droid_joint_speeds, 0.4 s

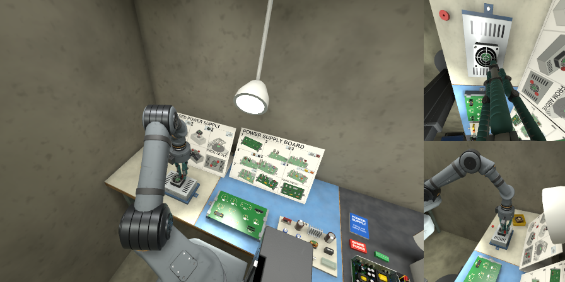R joints 15 52 53 89 -11 44 -127, 376 -426 106, 0 0 -100, 75 -67 0, 21. Torso joints 863. Base. Camera -25 92 886, 32 -69 -65, -91 -42 0

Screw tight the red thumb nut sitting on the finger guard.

[-0.29, 0.35, 0.09, -0.23, -0.04, 0.16, 1.98, 0.92, 0.000, 0.000, 0.000, 0.000]
